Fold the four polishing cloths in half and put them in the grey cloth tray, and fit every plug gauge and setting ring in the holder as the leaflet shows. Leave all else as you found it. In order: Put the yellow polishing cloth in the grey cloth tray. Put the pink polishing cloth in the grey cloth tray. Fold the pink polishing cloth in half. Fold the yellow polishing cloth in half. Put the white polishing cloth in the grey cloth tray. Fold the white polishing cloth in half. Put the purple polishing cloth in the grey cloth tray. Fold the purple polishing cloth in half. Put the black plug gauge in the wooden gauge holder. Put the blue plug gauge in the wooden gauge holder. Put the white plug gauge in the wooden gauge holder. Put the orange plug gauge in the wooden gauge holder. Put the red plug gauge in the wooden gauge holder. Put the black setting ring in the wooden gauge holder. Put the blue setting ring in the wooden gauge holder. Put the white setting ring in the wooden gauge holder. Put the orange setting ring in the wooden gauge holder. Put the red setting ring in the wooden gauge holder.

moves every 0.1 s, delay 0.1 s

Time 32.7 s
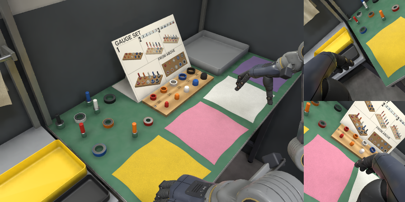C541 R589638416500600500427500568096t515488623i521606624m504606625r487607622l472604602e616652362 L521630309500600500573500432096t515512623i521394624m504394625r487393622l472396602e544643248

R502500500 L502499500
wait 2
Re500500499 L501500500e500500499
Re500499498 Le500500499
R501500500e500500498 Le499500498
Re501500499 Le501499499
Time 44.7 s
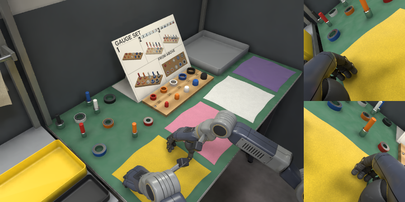C541 R526691392491599493420497560060t515509624i521584626m504584625r488585622l473587609e615665342 L494690357505599509565503424060t515491624i521416626m504416625r488415622l473413609e539662264

hold
Rm500501501 L501500500
L501501500
hold
Rt500501501 L501502500
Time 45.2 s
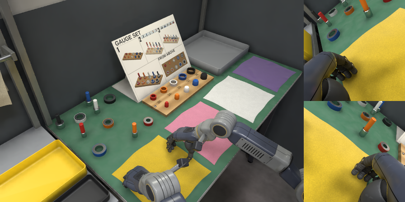C541 R526690392491599493420497560060t515509624i521584626m504584625r488585622l473587609e615665342 L494691357506599509565503424060t515491624i521416626m504416625r488415622l473413609e539662264

R502503500m500502501
Rm500502500 L501502500
L501503500
R501503500m500502500
Rt500501500i500499500m500499500r500493500l500494500
Rt500506500i500497500m500497500
Rt500510499i500494500m500496500
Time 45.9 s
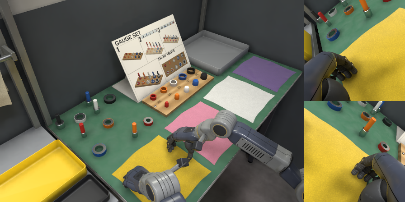C541 R526690392491599493420497560059t515510625i521584626m504584625r488582622l473584610e615665342 L494691357506599508565503424060t515491624i521416626m504416625r488415622l473413609e538662264

Rl500498500 Lt501500500
Rt500508499m500496499r500498500l500498500
Ri500497499m500494499r500495500l500495500
Rt500508499i500496499m500493499r500495500l500495500 Lt500494500i500504500m500505500r500505500l500505500
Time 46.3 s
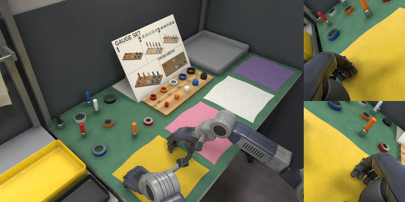C541 R526690392491599493420497560051t515514624i521578626m504582625r488578622l473580609e615665342 L494691357506599508565503424060t515491624i521416626m504416625r488415622l473413609e538662264

Rt500510499i500495499m500495500r500496500l500496500 L501502500
Rt500511499i500496500m500496500r500497500l500497500 Li500505500m500505500r500505500
Rt501511499i500496500m500496500r500497500l500497500 Li500505500m500505500r500505500l500504500
Rt500509499i500496500m500495500r500496500l500496500 Li500505500m500505500r500505500l500504500
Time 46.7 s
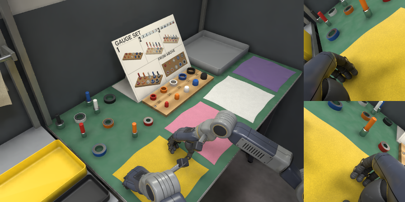C541 R526691392491599493420497560039t515520624i521573625m504576625r488573622l472575609e615665342 L495691357506599508565503424055t515490624i521420626m504420625r488420622l473418609e538662264

Rt500508499i500496500m500495500r500496500l500496500 Lt500499500i500505500m500505500r500505500l500504500
Rt500506499i500496500m500495500r500496500l500496500 Li500506500m500506500r500505500l500504500
R502503499t500505500i500497500m500494500r500497500l500497500 Li500506500r500505500l500504500
Rt500505499i500497499m500494499r500497500l500497500 Li500506499m500506499r500505500l500504500
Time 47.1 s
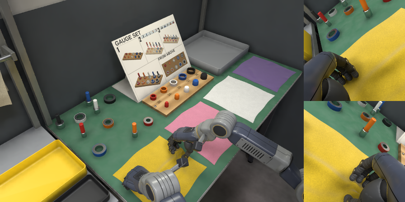C541 R526691392491599493420497560029t516527623i521569625m504573625r488569622l472570609e615665342 L494691357506599509565503424052t515491624i521426626m504423626r488425622l472422609e538662264

Ri500497499m500493499r500496500l500497500 Li500506499m500506499r500505500l500504500
R502504499t500504499i500497499l500497500 Li500505500m500506499r500505500l500504500
Rm500495500 Lm500505500r500505500l500505500
Rt500502500i500498500r500497500 Li500503500m500505500r500505500l500505500
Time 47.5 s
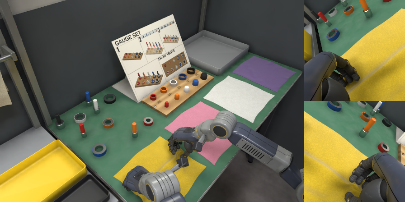C541 R526691392490599494420496560020t516532622i521565624m504569624r488566622l472566609e615665342 L494691357506599509565503424045t515491624i521434625m504429625r488432622l472428609e539662264

R503504499t500502500m500495500l500499500 Li500505500m500505500r500505500l500505500
R503504499t500502500l500498500 Li500505500m500505500r500505500l500505500
Rt500502499i500498500m500495499r500497499 Li500505500m500506500r500505500l500505500
Rt500503499i500497500m500494499r500497499l500498500 Li500505500m500501500r500505500l500506500
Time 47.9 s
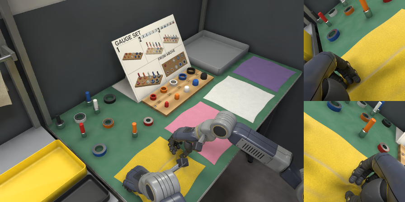C541 R525691392490599494420496560018t516533622i521564624m504568625r488564622l472565609e615665342 L494690357505599509565503424041t515491624i521439625m504431626r488439622l472435609e539662264

Rt500502500 L502503499i500505500r500505500l500506500
Rr500498500 Li500505500r500505500l500506500
Rt500502500m500495500r500498500l500499500 Li500506500r500505500l500506500
Ri500498500r500497500l500498500 Li500506500r500505500l501506500
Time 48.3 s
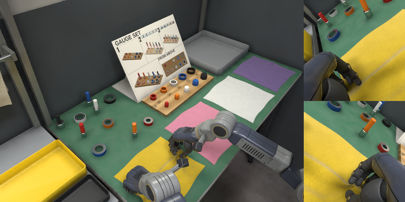C541 R526691392490599494420496560013t516535622i521561624m504566625r487562622l472563609e615665342 L494691357505599509565504424037t515490624i521445626m504431626r488445622l472442609e539662264

Rt500502500 Li500506499r500505500l501506500
Rt500502500i500498500m500495499r500497500 Lt500494500l500505500
Rt500502500i500498500m500495499l501498500 Lt500489500i500503499m500503499r500498500l500498500
Rt499502499m500494499 Lt501484499i500503499m500504499
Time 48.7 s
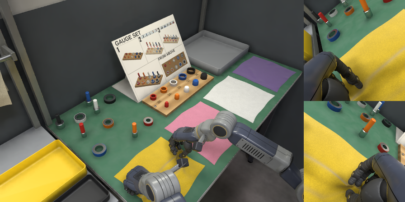C541 R526691392490599494420496560010t516537622i521560624m504565625r487560622l472561609e615665342 L494691357505599509565503424033t515489624i521452625m504431626r488450622l472449610e539662264

Rt499503499r500497500 Lt501482498i499505498m500506498r500498500l500497500
Ri500498500l500498500 Lt501483498i499505498m500506499r500501500l500501500
Rt500502500m500497500 Lt501486498i500504498m500505499r500503500
Rm500497500r500497499 Lt500489499i500503499l500503500
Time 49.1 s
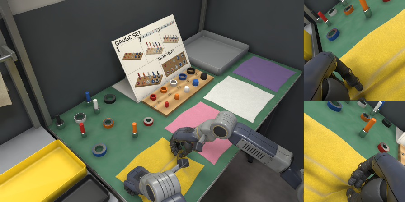C541 R526691392490599494420496560006t516539622i521558624m504561624r487559622l473559609e615665342 L495691357506599508565503424016t515478624i520456623m504437624r488448622l472446610e539662264

Rt500503500i500498500l500499500 Lm500503500r500503500
Rm500497499l500499500 Lt500492499l500503500
Rt500503499m500496499l500498500 Lt500490498m500504500r500503500l500503500
Rt500504499i500498499 Lm500504500
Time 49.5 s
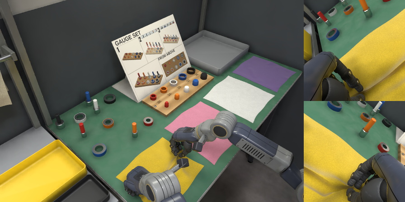C541 R526691392490599494420496560004t516539622i521556625m504560625r487557621l472557609e615665342 L495691357506599508565503424010t515474624i520458623m504440624r488451622l472449610e539662264

Lt500491498
Rm500496500 Lt500491498m500503500
hold
Ri500498500
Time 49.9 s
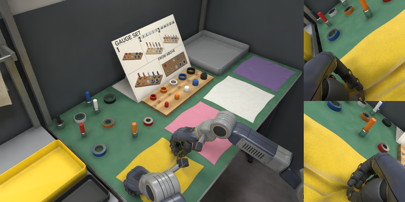C541 R526691392490599494420496560003t516539622i521556624m504559625r487557621l472556609e615665342 L494691357505599509565503424007t516471623i521456623m505442625r488453622l472451610e539662264

Rl500499500 Lm500503499
Rt501507498i500496499m500495499r500499500 Lt500489498i499505498
Rt502518492i499490496m500492497r501497499 Lt502478493i499511495m500506498
R503504499t504530484i499484492m501488495r501496498 Lt503466485i498517490m500509496
Rt504530483i499483492r501496498l500499500 Lt504466484i498518490m500508497
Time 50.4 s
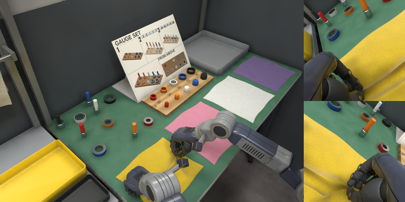C541 R526691392490599494420496560001t516541622i521555624m504558625r488555621l472555609e615665342 L495691357505599509565503424003t516469624i519455624m504447623r488453622l472451610e539662264

R502503500t504529485r500498499 Lt504465484
Lm500504499
Rt503529484i494486493m500487495l500499500 Lt503466483
Rt503529484m500486495l500498500 Lt503465483m500506498
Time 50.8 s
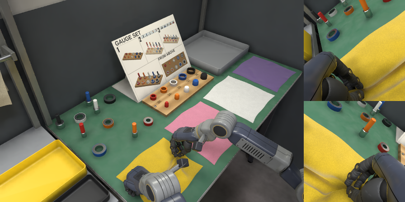C541 R526691392491599494420496560000t517542622i525553624m504559625r488552619l472554609e615665342 L494691357505599509565503424000t516467623i521454624m504450622r488453622l472451610e539662264

Rt503529484i495484493
hold
R503504500 L501502499
Rt503531483m501486494l500499500 Lt503465483
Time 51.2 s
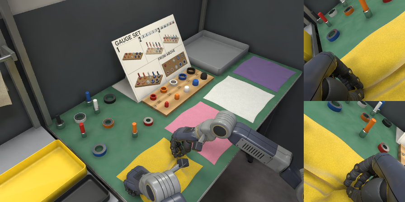C541 R526690392490599494420496560000t517542622i528551624m503558626r488552619l472552609e615665342 L494691357505599509565504424000t516467623i521453624m504451622r488453622l472451610e539662264

R503504500i492487494
hold
Ri493486493
Ri494484492m502485494
hold
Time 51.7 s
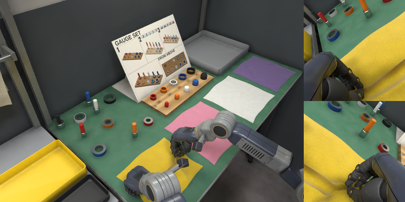C541 R525690392490599494420496560000t516542622i527551624m503558626r488552619l472551609e615665342 L494691357505599509565504424000t516467623i521453624m504451622r488453622l472451610e539662264

Ri492486493
hold
hold
Rt504531483i494485493 L501502499
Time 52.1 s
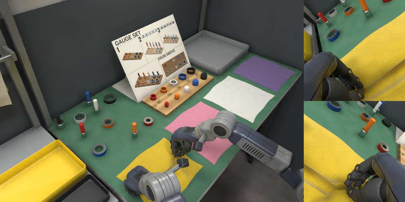C541 R526690392490599494420496560000t516542622i526552624m505558626r488552619l472551609e615665342 L494691357505599509565504424000t516467623i521453624m504451622r488453622l472451610e539662264

R502501499 L501500499
R502498499i495484492 L501496499
R502493500t505531483i497482492l500499500 L501491499
R502487500i498482491m500486494 L501487500
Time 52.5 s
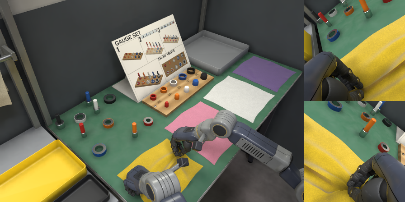C541 R526690392491599493420497560000t514543622i520553625m505556626r488552619l472551609e615665342 L494690357506599509565503424000t516466623i522453625m504452622r488453622l472451610e539662264

R503483500i501481491 L501483500t503465483m501505498
R502481500l501499500 L500481500
R501481500t505531482i498480490m500486493 L501481500
R501481500 L501481500
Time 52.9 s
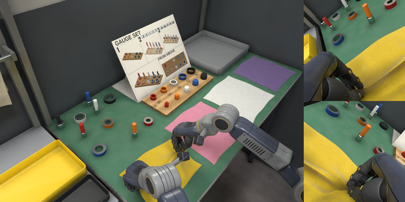C541 R526683392491599493420497560000t515544622i521553625m504555626r488552619l472550609e613664342 L494683357505599509565503424000t516466623i522453625m504452623r488453622l472451610e536660264

R502481500 L501481500
R502481500t506531482m503488494l500499500 L501481500
R502482500 L501481500e487490502
R502481500 L501480500e486490501
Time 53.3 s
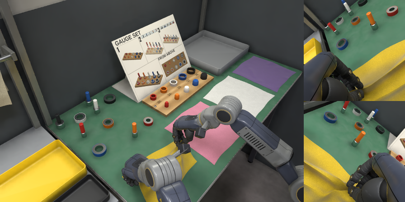C541 R526675392491599493420497560000t515544622i521553625m502553625r488552619l473549610e609661341 L494675357506599509565503424000t516466623i522453625m504452623r488453622l472451610e532658265

R501481500 L501481500
R501481500t505531482 L501481500
R502481500 L501481500
R502481500 L502481500
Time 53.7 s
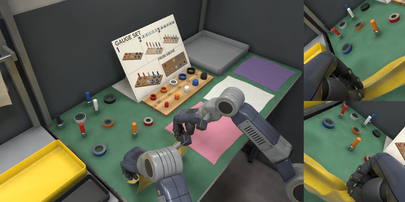C541 R526665392491599493420497560000t515544622i521553625m502553625r488552619l473549609e604658341 L494665358506599509565503424000t516466623i522453625m504452623r488453622l472451610e525653267

R502481500 L501480500
R502481500e488490498 L501481500
R502483500 L501483500
R502486499 L501485500
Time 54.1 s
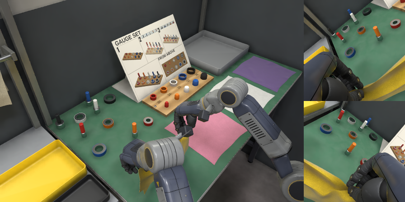C541 R526658392491599493420497560000t515544622i521553625m502553625r488552619l473549609e599655341 L494657358505599509565503424000t516466623i522453625m504452623r488453622l472451610e521649268

R502489500 L501489500
R501492500 L501492501500500500500
hold
L501498500
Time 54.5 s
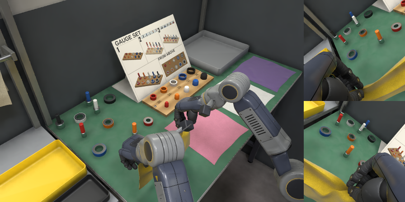C541 R526654391491599493420497561000t515544622i521553625m502553625r488552619l473549609e598653341 L494654358506599509565503424000t516466623i522453625m504452623r488453622l472451610e519648269

hold
R502499500
hold
hold
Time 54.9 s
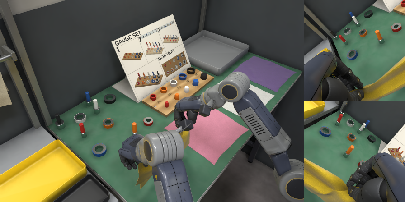C541 R526654391491599493420497560000t515544622i521553625m502553625r488552619l473549609e598653341 L494654358506599509565503424000t516466623i522453625m504452623r488453622l472451610e519647269

hold
hold
hold
hold
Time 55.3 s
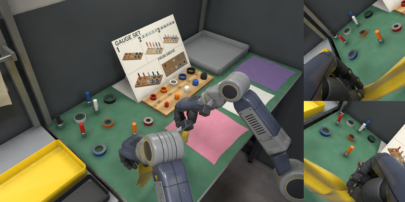C541 R526654391491599493420497560000t515544622i521553625m502553625r488552619l473549609e597653341 L494654358506599509565503424000t516466623i522453625m504452623r488453622l472451610e519647269

hold
hold
hold
hold
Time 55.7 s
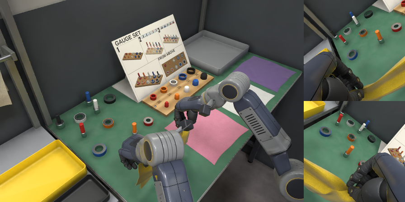C541 R526654391491599493420497560000t515544622i521553625m502553625r488552619l473549609e598653341 L494654358506599509565503424000t516466623i522453625m504452623r488453622l472451610e519647269

hold
hold
hold
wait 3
R505499504 L506499504
